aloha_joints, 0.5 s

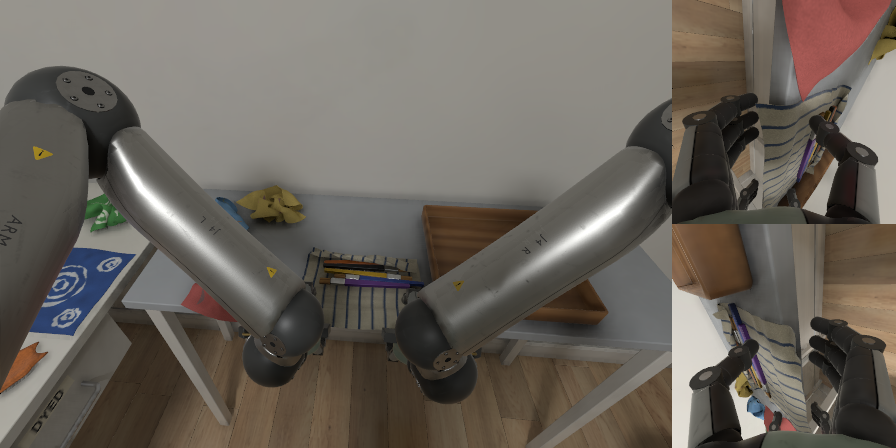R joints 109 10 -132 131 -68 -53 34, 503 -93 -4, 72 5 -69, -69 6 -72, 59, tips 0 -39 144, 23 38 147, 0 38 146, -23 38 146. L joints 109 10 -132 131 -67 -52 32, 504 89 -6, 72 -6 -69, 70 5 72, 59, tips 0 39 145, 23 -38 147, 0 -38 147, -23 -38 147. Torso joints 614. Base. Camera 139 8 549, 75 7 -65, 9 -100 0
[1.895, 0.174, -2.309, 2.281, -1.170, -0.916, 0.563, 0.47, 0.000, 0.039, 0.145, 0.023, -0.038, 0.147, 0.000, -0.038, 0.147, -0.023, -0.038, 0.147, 1.896, 0.178, -2.309, 2.288, -1.184, -0.917, 0.586, 0.47, 0.000, -0.039, 0.144, 0.023, 0.038, 0.147, 0.000, 0.038, 0.146, -0.023, 0.038, 0.146, 0.614, 0.000, 0.000, 0.000]

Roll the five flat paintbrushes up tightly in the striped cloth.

[1.911, 0.176, -2.296, 2.290, -1.180, -0.898, 0.570, 0.47, 0.000, 0.039, 0.145, 0.023, -0.038, 0.146, 0.000, -0.038, 0.147, -0.023, -0.038, 0.146, 1.913, 0.187, -2.298, 2.300, -1.190, -0.902, 0.587, 0.47, 0.000, -0.039, 0.145, 0.023, 0.038, 0.147, 0.000, 0.038, 0.146, -0.023, 0.038, 0.146, 0.614, 0.000, 0.000, 0.000]
